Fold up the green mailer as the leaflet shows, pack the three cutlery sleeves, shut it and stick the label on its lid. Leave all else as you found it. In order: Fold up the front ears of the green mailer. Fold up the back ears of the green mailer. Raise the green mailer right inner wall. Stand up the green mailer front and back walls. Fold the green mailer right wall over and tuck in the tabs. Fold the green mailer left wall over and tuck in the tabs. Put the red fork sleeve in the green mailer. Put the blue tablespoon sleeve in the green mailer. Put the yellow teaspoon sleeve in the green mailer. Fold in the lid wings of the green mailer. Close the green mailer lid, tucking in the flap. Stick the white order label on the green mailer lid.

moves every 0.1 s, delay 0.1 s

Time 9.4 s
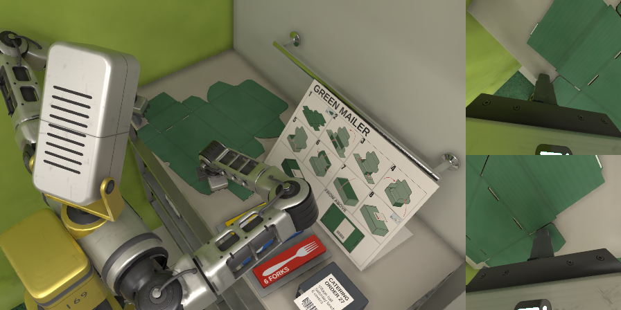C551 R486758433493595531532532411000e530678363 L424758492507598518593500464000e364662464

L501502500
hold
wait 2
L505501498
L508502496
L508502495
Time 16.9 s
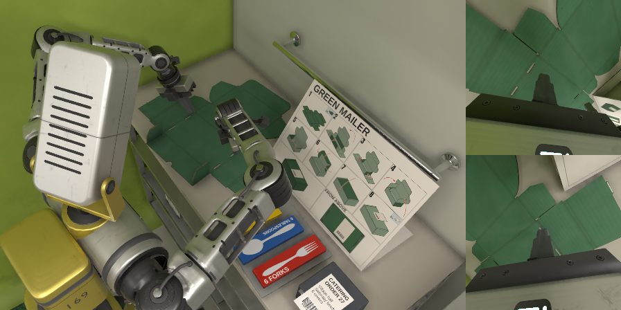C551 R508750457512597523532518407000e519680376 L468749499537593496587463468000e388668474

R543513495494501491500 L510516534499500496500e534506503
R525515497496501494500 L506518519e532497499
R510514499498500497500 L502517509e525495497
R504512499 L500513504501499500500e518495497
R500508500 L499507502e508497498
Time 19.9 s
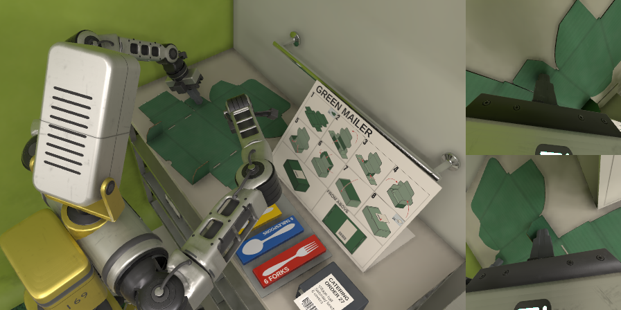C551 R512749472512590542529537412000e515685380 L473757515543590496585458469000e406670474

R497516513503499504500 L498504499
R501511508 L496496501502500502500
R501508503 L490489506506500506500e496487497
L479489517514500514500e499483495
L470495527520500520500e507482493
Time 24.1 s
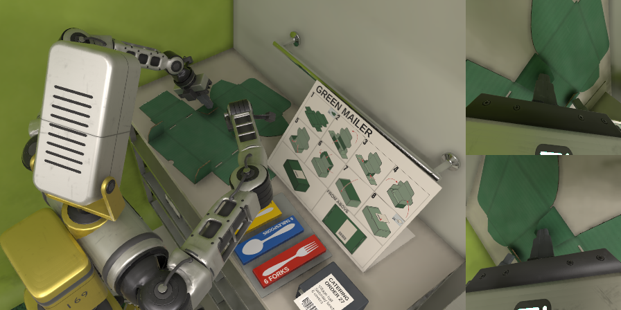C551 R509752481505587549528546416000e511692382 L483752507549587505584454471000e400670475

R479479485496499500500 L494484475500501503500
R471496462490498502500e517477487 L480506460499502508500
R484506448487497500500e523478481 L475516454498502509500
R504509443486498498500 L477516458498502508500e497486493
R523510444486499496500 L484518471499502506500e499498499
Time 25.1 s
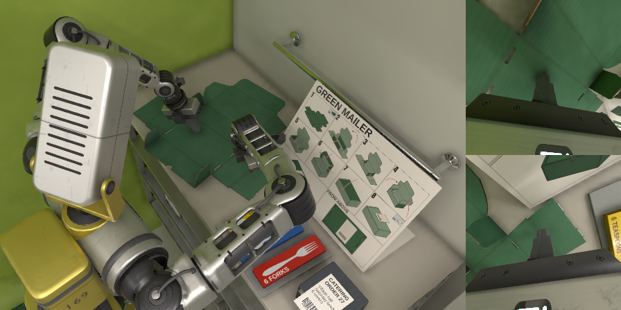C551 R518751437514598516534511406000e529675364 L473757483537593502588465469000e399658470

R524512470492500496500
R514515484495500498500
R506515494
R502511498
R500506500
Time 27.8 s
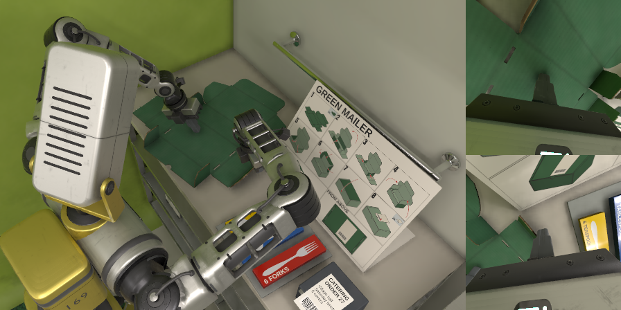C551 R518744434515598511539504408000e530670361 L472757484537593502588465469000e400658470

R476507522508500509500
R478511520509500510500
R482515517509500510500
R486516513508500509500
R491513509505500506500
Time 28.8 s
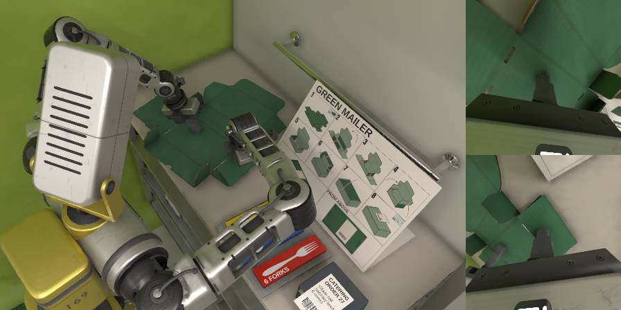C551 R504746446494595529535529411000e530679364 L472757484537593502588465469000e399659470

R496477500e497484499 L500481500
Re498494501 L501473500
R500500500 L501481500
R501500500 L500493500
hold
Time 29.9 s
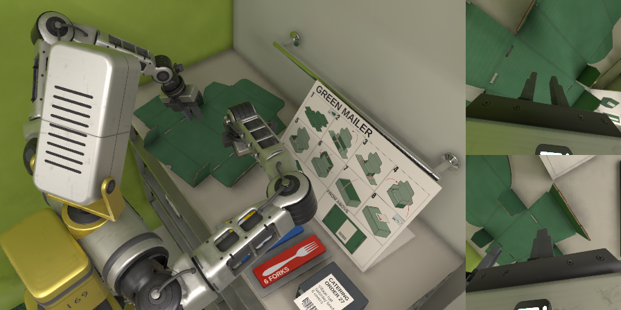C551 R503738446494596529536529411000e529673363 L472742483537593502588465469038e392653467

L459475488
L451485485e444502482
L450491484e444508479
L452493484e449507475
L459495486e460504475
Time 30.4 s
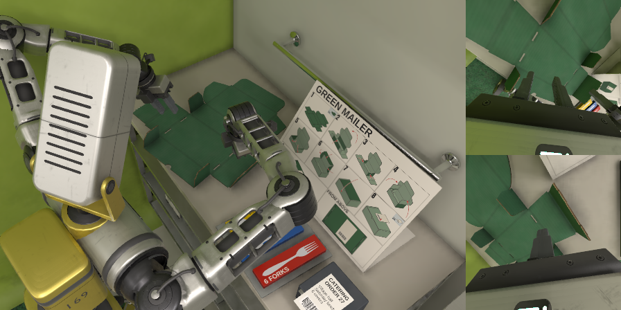C551 R503739446494596529536529411000e529673363 L451729477538593502588465469038e365652459

L467496488e470500476
L480498493e482498484
L491499498e493499494
hold
hold
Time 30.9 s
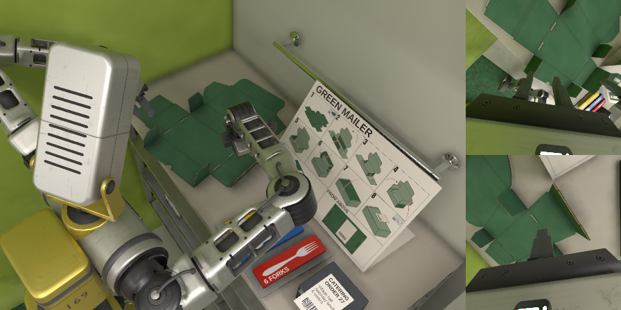C551 R503738446494595529536529411000e529673363 L437727472537593502588465469038e352653449

hold
hold
L499500502500499499500
L498500504e495505499
L496499506499498499500e493510500
L495500507499497499500e491512500
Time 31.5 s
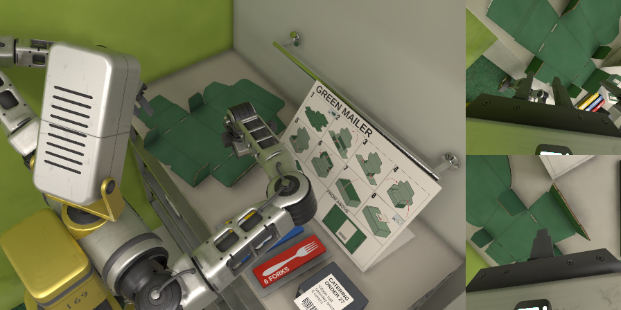C551 R503739446494596529536529411000e529673363 L436727473538592502588464470038e351654449

L494500509499496498500e490515500
L493501510498496497500e489518500
L493502510497497497500e489521501
L495503510497497498500e491525504
L496505509497497498500e493527505
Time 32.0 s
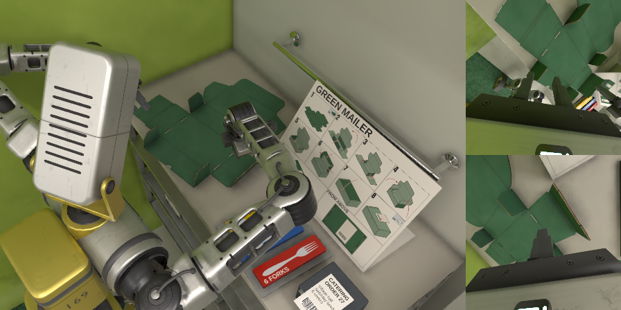C551 R503738446494595529536529411000e529673363 L433728478542591501588459477038e345662449

L498506508496498498500e494528506
L500507507496500498500e498528508
L504508505495501499500e502529511
L507509503496502500500e505528512
L510509503496504500500e509526514
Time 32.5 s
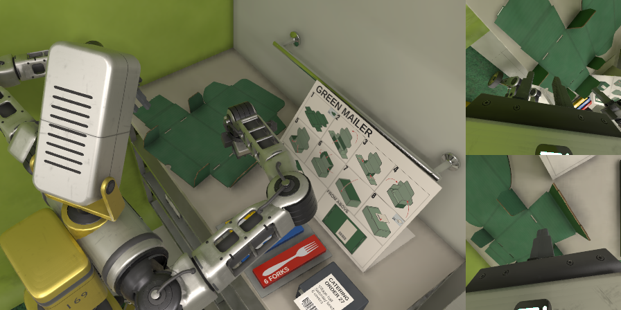C551 R503739446494596529536529411000e529673363 L433731482545589494587455481038e343677453

L512507502497505501500e513522516
L514506501498506502500e516519517
L515504501499506503500e519516517
L515503501500507504500e520514517
Re499499500 L515501501501507505500e522507516
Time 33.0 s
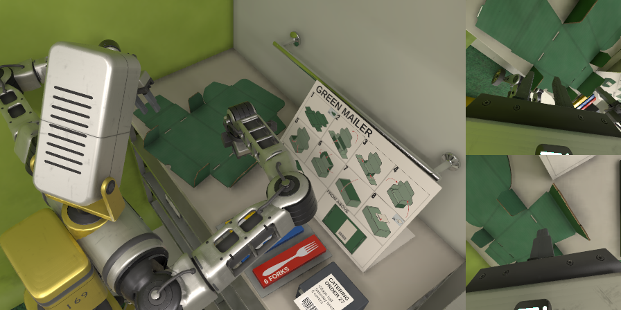C551 R503738446494596529536529411000e529673363 L440735483540590486587457474038e351689461

L515499502502507506500e523503516
Re500500499 L514495504503507507500e525498515
L513494504504507507500e522496514
Re500501500 L509494504504506506500e519493510
L508493504504505506500e517492508
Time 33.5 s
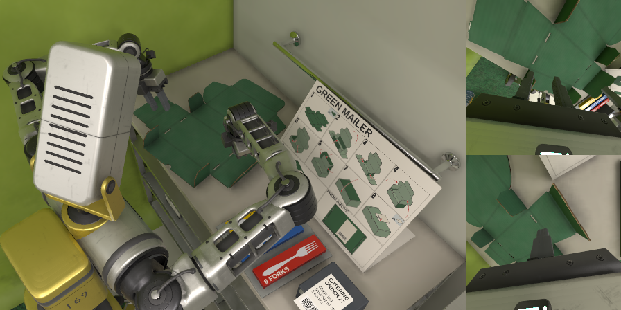C551 R503739446494596529536529411000e529673363 L447733484528595486587469461038e363690469

L506492505504503505500e515492506
L505494504504503504500e511492504
L503495504504502504500e508493503
L502495503503501503500e508496503
L501496502501501502500e506497502
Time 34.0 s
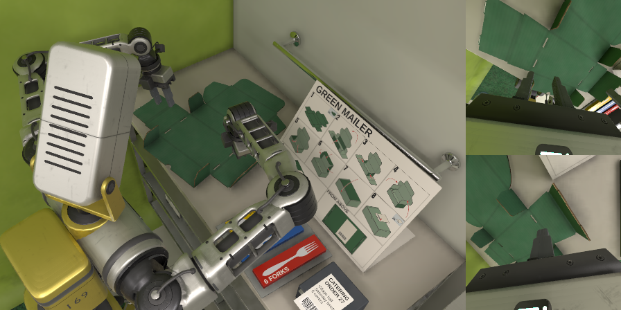C551 R503739446494596529536529411000e529673363 L450730486519598492587479455038e370686472

Le503499501
L501500500
hold
hold
R498500499501499497538 L501501502500501501500
R487501494504495486500 L510504511499504504500
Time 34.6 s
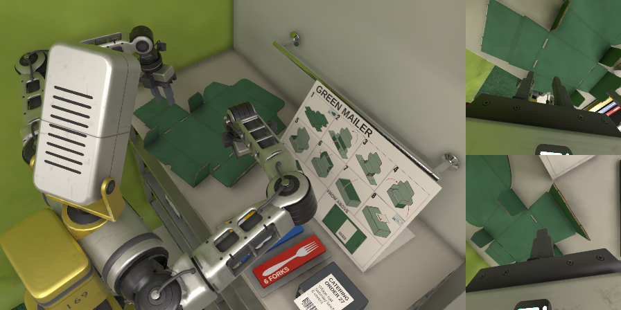C551 R503738446494596529536529411000e529673363 L450729487518598492587480454038e371685473

R475501489507491474500 L519508521498507508500
R470501487509489469500 L526511529498510511500
R471500487509489470500 L528512533498512512500e564494508
R474500489508490472500 L527513531498511512500
R477500491507491475500 L524513527498509510500
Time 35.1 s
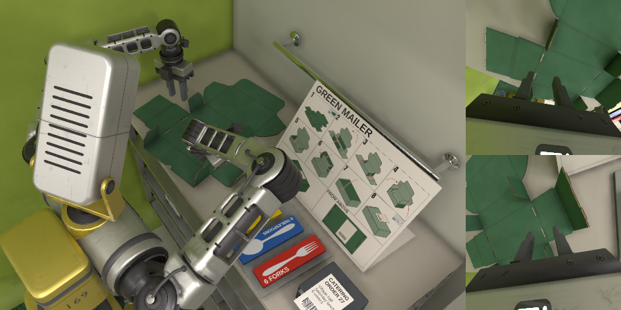C551 R491739441528586542559519422038e518659369 L460734498502599487581491443038e393684477

R478500491506492477500e465495522 L521514524498508508500
R481507492505494481500e478513522 L516519519499507506500
R486524495504496487500e492537523 L508529510500504504500
R492535497502497493500e502548519 L502533504
R496531499e506541511 L500527502
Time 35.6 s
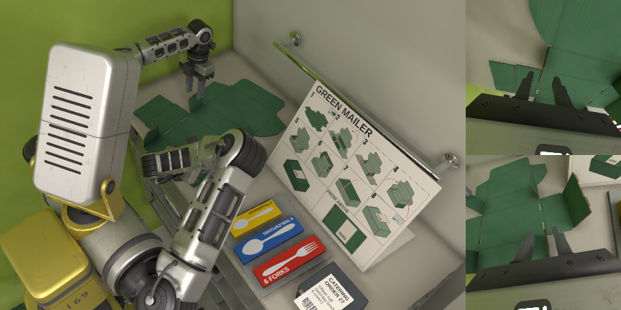C551 R481743437551566555573501431038e504663381 L470743508486598484574499432038e420687473

R499520500e508529504 L500517501
R501510500 L500508500
R501503500500500500500 L500502500
hold
hold
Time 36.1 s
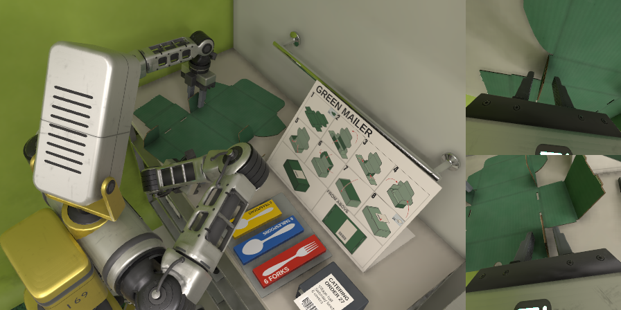C551 R480753437552564557574500433038e506676384 L470752509486598485574500432038e421691473

hold
R500500500500500500462 L500500500500500500462
hold
hold
hold
R500499500497500502500 L499499500502500498500
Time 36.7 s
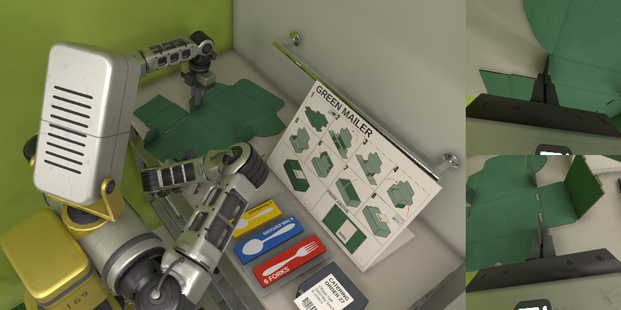C551 R480753437552564557574500432002e506676384 L470752509486598485574500432002e421691473

R501498501492500507500 L498498499507500494500
R503497503486500512500 L497496498512500490500
R504496504482500517500 L496496497516500486500
R505496505479501520500 L495496496519500483500
R506497505476501521500 L494496495521500481500
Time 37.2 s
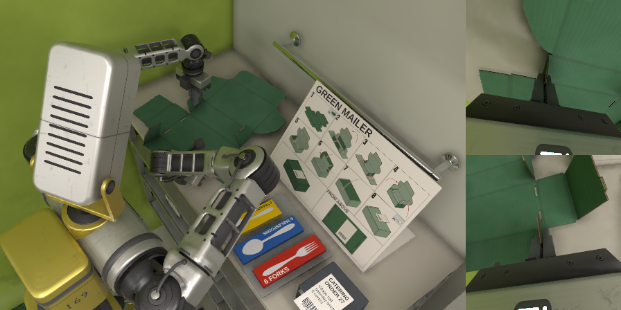C551 R481751438540581544574500433002e513674379 L469750508499600500574501433002e404689477

R507498506475501522500 L493497494522500480500
R507499507475501522500 L493498493522501480500
R506500507475500522500 L493499493521501481500
R505501506477500520500 L493501493519501482500
R505501506480500518500 L494502494517501485500
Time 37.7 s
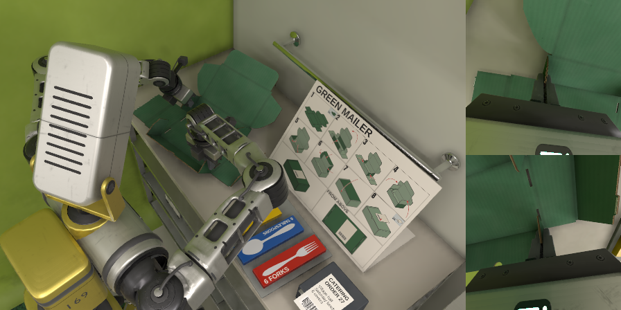C551 R485750441502600502574500433002e517682378 L466748504534586538574500433002e376691474

R504501504484500514500 L495502495513501488500
R503501503489501509500 L497502496509501492500
R501501502495501504500
hold
hold
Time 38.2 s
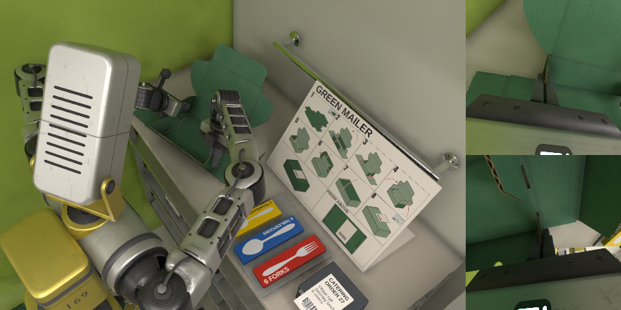C551 R486750443480595477574499433002e507690385 L464748502549568554574500433002e366694471

R501500501500500500528
hold
hold
R500500500
R501496501
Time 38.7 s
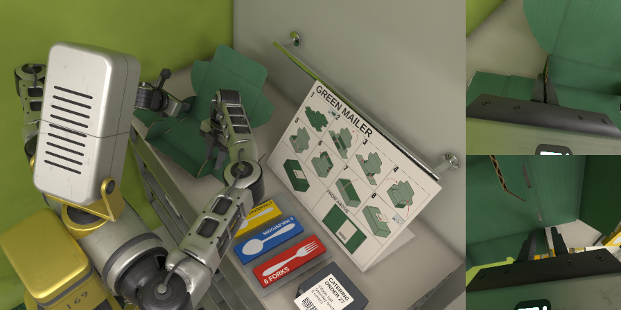C551 R486750443480595477574500433030e507691385 L464748502549568554574500433002e366694471

R506482506502500499500
R512472513506500495500
R520474523515500487500
R526481530523499480500
R530487533526499476500 L500502500
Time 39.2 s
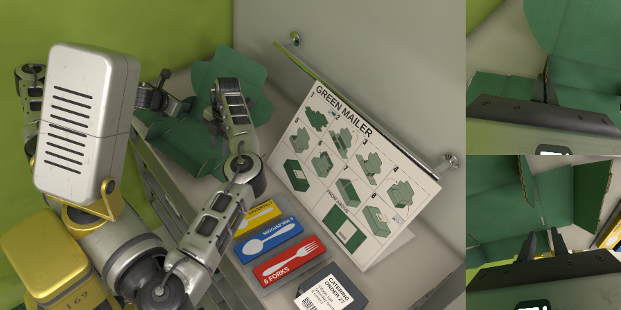C551 R493741450492599492574500433030e507684384 L464748502549568554574500432002e366694471

R528494531525499478500
R522509525518499485500
R517522518510500491500
R510526512504500496500
R505521507
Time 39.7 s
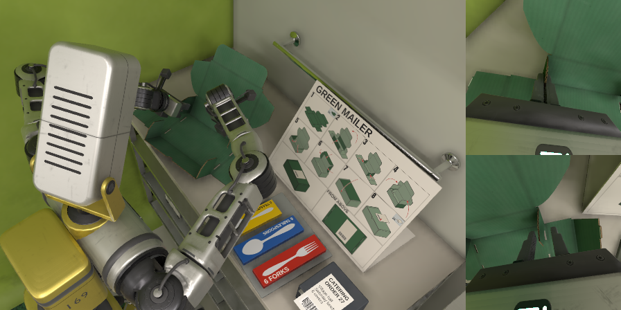C551 R505744464521595524575500434030e511679381 L464748502549568554574500432002e366694471

R503511503
R501504501
hold
hold
R500500500500500500470
hold
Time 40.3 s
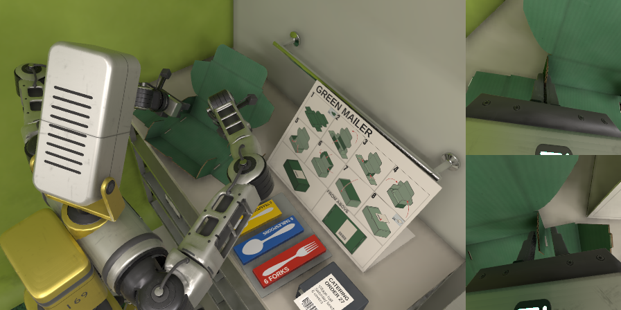C551 R506748465522595524575500434030e510683383 L464748502549568554574500432002e366694471

hold
hold
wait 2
L500502500500500500520
hold
hold
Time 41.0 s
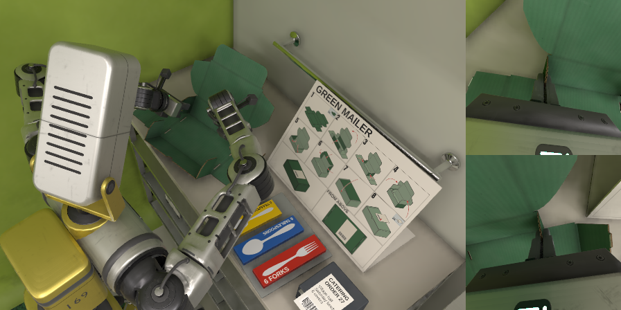C551 R506748465522595524575500434002e510683382 L464748502549568554574500433003e366694471

hold
L500500501498500503500
L499502501489499511500e514491507
L499502501480499518500
R500500500 L499501499475499522500
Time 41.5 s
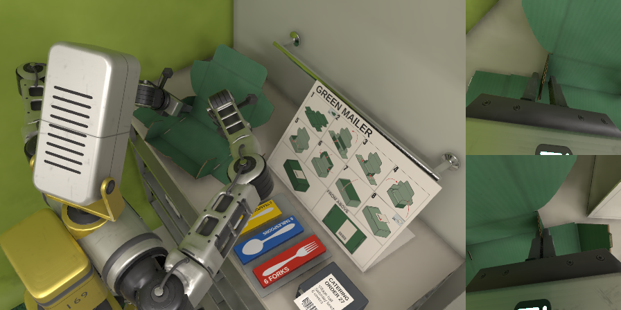C551 R506748465521595524575500434002e510683383 L463749502544575549574501433022e369692472

L498501497475499521500
L499500497483499513500
L500500498493500505500
hold
hold
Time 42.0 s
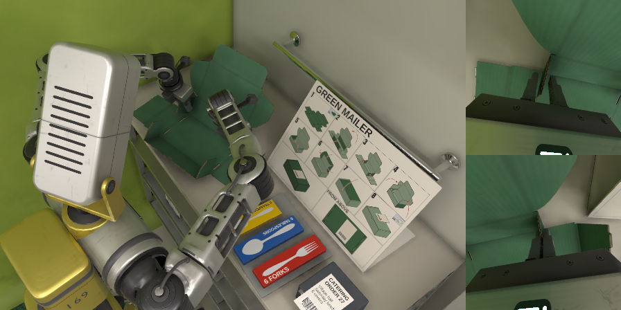C551 R505748465521595524575500434002e510683383 L463749502519596521575500434022e382689476

hold
L499501499500500501478
L498501499
L499500499499500501500
hold
hold
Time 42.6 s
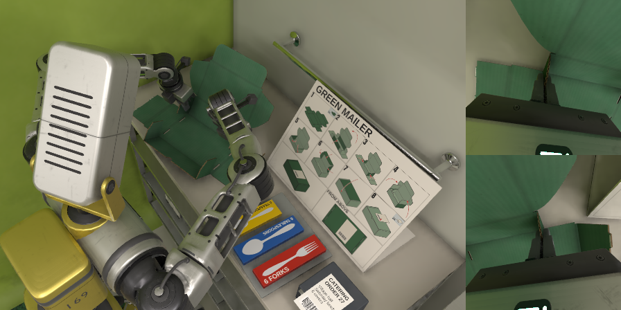C551 R505748465521595524575500434002e510683383 L462749501518596521575500434002e382689476

L499500500500500500500
hold
hold
hold
R501501500501500499528
L500500500
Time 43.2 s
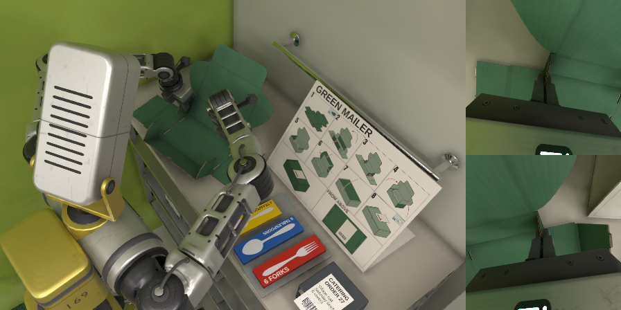C551 R505748465521595524575500434002e510683383 L462749501519596521575500434002e382689476

hold
hold
R498492499
R495479495
R489472488503500498500
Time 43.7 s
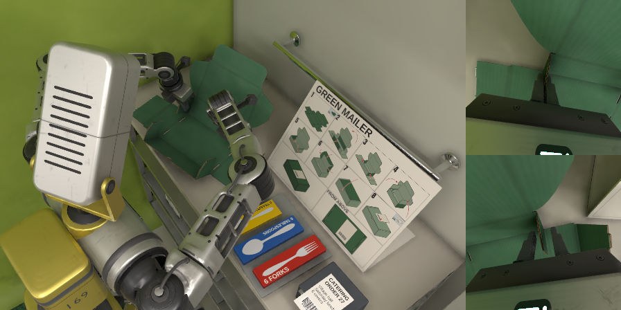C551 R505747464522595524575500434030e511682382 L462749501518596520575500434002e382689476

R482477479507500493500
R476484473511500490500
R472491468515500487500
R469495465517500485500
R467500464518500485500
